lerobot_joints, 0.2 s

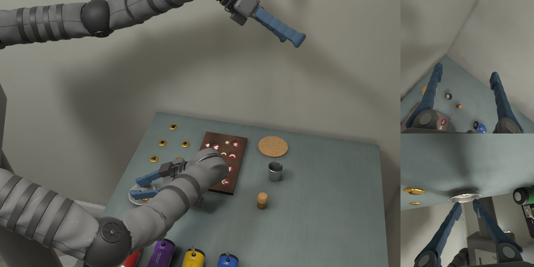R joints 59 33 -77 75 -103 122 -151, 407 -117 838, -71 43 -56, -52 -85 0, 30. L joints 86 -6 -42 43 62 -72 57, 840 -87 1219, 72 -43 -54, -20 -88 43, 124. Camera 397 -875 1724, 18 71 -68, 96 -28 -3
{"right_j1.pos": 58.6, "right_j2.pos": 33.0, "right_j3.pos": -76.6, "right_j4.pos": 74.6, "right_j5.pos": -103.1, "right_j6.pos": 121.7, "right_j7.pos": -151.0, "right_grip.pos": 24, "left_j1.pos": 86.5, "left_j2.pos": -5.9, "left_j3.pos": -41.7, "left_j4.pos": 43.2, "left_j5.pos": 62.3, "left_j6.pos": -71.7, "left_j7.pos": 56.6, "left_grip.pos": 100}

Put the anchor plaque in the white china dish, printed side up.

{"right_j1.pos": 61.2, "right_j2.pos": 35.0, "right_j3.pos": -74.5, "right_j4.pos": 79.8, "right_j5.pos": -102.0, "right_j6.pos": 124.2, "right_j7.pos": -147.3, "right_grip.pos": 56, "left_j1.pos": 86.5, "left_j2.pos": -5.9, "left_j3.pos": -41.7, "left_j4.pos": 43.3, "left_j5.pos": 62.3, "left_j6.pos": -71.8, "left_j7.pos": 56.6, "left_grip.pos": 100}
